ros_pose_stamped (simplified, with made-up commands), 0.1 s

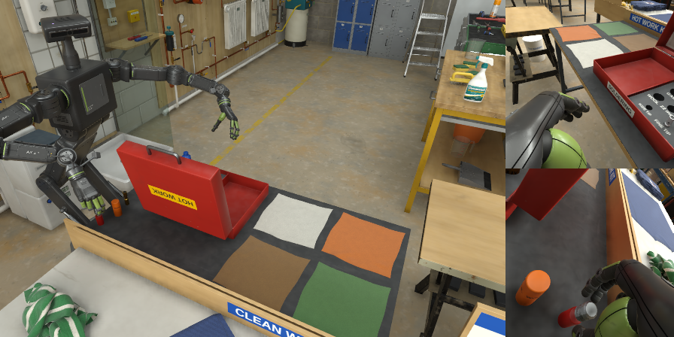R 348 -417 77, 0 0 -100, 90 -43 0, 37, tips 15 21 124, 24 73 126, 6 73 126, -10 40 66, -21 39 60. L 642 187 149, -19 -58 -79, -96 29 2, 96, tips 15 12 123, 21 -106 124, 4 -106 125, -13 -107 122, -28 -104 102. Base. Camera 1242 -1271 996, -24 79 -56, 95 30 1
right_pose: {position: {x: 0.3476, y: -0.4171, z: 0.0775}, orientation: {x: -0.846, y: -0.534, z: -0.001, w: 0.000}}
right_gripper: {position: 0.0373}
right_thumb: {thumb_x: 0.0153, thumb_y: 0.0209, thumb_z: 0.1245}
right_index: {index_x: 0.0238, index_y: 0.0731, index_z: 0.1257}
right_middle: {middle_x: 0.0059, middle_y: 0.0734, middle_z: 0.1255}
right_ring: {ring_x: -0.0097, ring_y: 0.0403, ring_z: 0.0661}
right_little: {little_x: -0.0212, little_y: 0.0391, little_z: 0.0599}
left_pose: {position: {x: 0.6415, y: 0.1874, z: 0.1490}, orientation: {x: 0.566, y: -0.759, z: 0.186, w: 0.264}}
left_gripper: {position: 0.0960}
left_thumb: {thumb_x: 0.0150, thumb_y: 0.0120, thumb_z: 0.1231}
left_index: {index_x: 0.0211, index_y: -0.1057, index_z: 0.1242}
left_middle: {middle_x: 0.0040, middle_y: -0.1062, middle_z: 0.1253}
left_ring: {ring_x: -0.0125, ring_y: -0.1069, ring_z: 0.1215}
left_little: {little_x: -0.0281, little_y: -0.1044, little_z: 0.1022}
base: {forward: 0.0000, left: 0.0000, turn_left: 0.000}

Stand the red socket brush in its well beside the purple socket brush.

right_pose: {position: {x: 0.3475, y: -0.4168, z: 0.0733}, orientation: {x: -0.845, y: -0.534, z: -0.001, w: 0.000}}
right_gripper: {position: 0.0376}
right_thumb: {thumb_x: 0.0154, thumb_y: 0.0206, thumb_z: 0.1245}
right_middle: {middle_x: 0.0059, middle_y: 0.0736, middle_z: 0.1256}
right_ring: {ring_x: -0.0103, ring_y: 0.0402, ring_z: 0.0658}
right_little: {little_x: -0.0209, little_y: 0.0393, little_z: 0.0591}
left_pose: {position: {x: 0.6414, y: 0.1877, z: 0.1491}, orientation: {x: 0.566, y: -0.758, z: 0.186, w: 0.264}}
base: {forward: 0.0001, left: 0.0001, turn_left: 0.000}
